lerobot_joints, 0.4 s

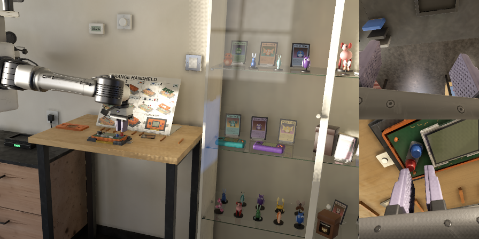R joints 76 71 -89 113 -99 80 36, 445 -386 58, 0 0 -100, -11 99 0, 17. L joints -19 111 23 113 110 -84 30, 412 443 262, 0 0 -100, 0 -100 0, 94. Torso joints 429. Base. Camera -739 -1544 527, 79 56 -25, 58 -81 3
{"right_j1.pos": 75.8, "right_j2.pos": 71.0, "right_j3.pos": -88.9, "right_j4.pos": 112.5, "right_j5.pos": -99.1, "right_j6.pos": 80.3, "right_j7.pos": 36.0, "right_grip.pos": 18, "left_j1.pos": -19.1, "left_j2.pos": 111.4, "left_j3.pos": 22.8, "left_j4.pos": 113.0, "left_j5.pos": 109.5, "left_j6.pos": -84.3, "left_j7.pos": 29.8, "left_grip.pos": 100, "t1.pos": 428.6, "forward.pos": 0.0, "left.pos": 0.0, "turn_left.pos": 0.0}

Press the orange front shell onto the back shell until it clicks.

{"right_j1.pos": 78.2, "right_j2.pos": 59.8, "right_j3.pos": -90.5, "right_j4.pos": 118.9, "right_j5.pos": -100.5, "right_j6.pos": 83.4, "right_j7.pos": 21.5, "right_grip.pos": 71, "left_j1.pos": -19.1, "left_j2.pos": 111.4, "left_j3.pos": 22.8, "left_j4.pos": 113.0, "left_j5.pos": 109.5, "left_j6.pos": -84.3, "left_j7.pos": 29.8, "left_grip.pos": 100, "t1.pos": 428.4, "forward.pos": 0.0, "left.pos": 0.0, "turn_left.pos": 0.0}
